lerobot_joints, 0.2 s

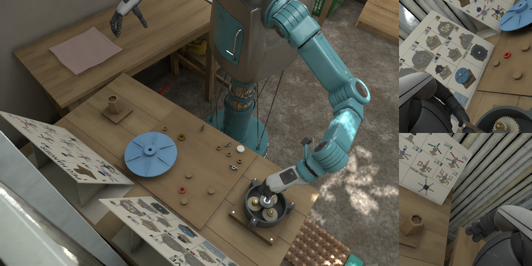R joints 123 44 -110 124 68 -72 84, 476 -158 311, 0 0 -100, 100 0 0, 96, tips 15 -12 123, 21 106 124, 4 106 125. L joints -27 56 49 89 87 -68 -41, 341 614 161, 6 -1 -100, -98 19 -6, 1, tips 18 -34 106, 18 -56 108, 7 -45 62. Torso joints 332. Camera 709 821 973, -28 -51 -81, -88 48 1
{"right_j1.pos": 123.3, "right_j2.pos": 44.2, "right_j3.pos": -110.1, "right_j4.pos": 123.8, "right_j5.pos": 68.3, "right_j6.pos": -72.2, "right_j7.pos": 84.3, "right_grip.pos": 100, "right_thumb_x.pos": 15.0, "right_thumb_y.pos": -12.0, "right_thumb_z.pos": 123.1, "right_index_x.pos": 21.2, "right_index_y.pos": 105.6, "right_index_z.pos": 124.3, "right_middle_x.pos": 4.0, "right_middle_y.pos": 106.3, "right_middle_z.pos": 125.3, "left_j1.pos": -26.7, "left_j2.pos": 56.3, "left_j3.pos": 49.4, "left_j4.pos": 88.6, "left_j5.pos": 86.8, "left_j6.pos": -67.5, "left_j7.pos": -40.6, "left_grip.pos": 1, "left_thumb_x.pos": 17.6, "left_thumb_y.pos": -34.2, "left_thumb_z.pos": 106.2, "left_index_x.pos": 18.5, "left_index_y.pos": -56.2, "left_index_z.pos": 108.4, "left_middle_x.pos": 6.9, "left_middle_y.pos": -44.9, "left_middle_z.pos": 62.4, "t1.pos": 332.4}

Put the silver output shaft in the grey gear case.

{"right_j1.pos": 123.3, "right_j2.pos": 44.2, "right_j3.pos": -110.1, "right_j4.pos": 123.9, "right_j5.pos": 68.3, "right_j6.pos": -72.2, "right_j7.pos": 84.3, "right_grip.pos": 100, "right_thumb_x.pos": 15.0, "right_thumb_y.pos": -12.0, "right_thumb_z.pos": 123.1, "right_index_x.pos": 21.2, "right_index_y.pos": 105.6, "right_index_z.pos": 124.3, "right_middle_x.pos": 4.0, "right_middle_y.pos": 106.3, "right_middle_z.pos": 125.3, "left_j1.pos": -26.5, "left_j2.pos": 56.0, "left_j3.pos": 48.9, "left_j4.pos": 88.5, "left_j5.pos": 86.6, "left_j6.pos": -67.1, "left_j7.pos": -40.8, "left_grip.pos": 0, "left_thumb_x.pos": 18.0, "left_thumb_y.pos": -40.1, "left_thumb_z.pos": 103.1, "left_index_x.pos": 19.5, "left_index_y.pos": -50.4, "left_index_z.pos": 105.7, "left_middle_x.pos": 6.9, "left_middle_y.pos": -44.9, "left_middle_z.pos": 62.3, "t1.pos": 332.5}
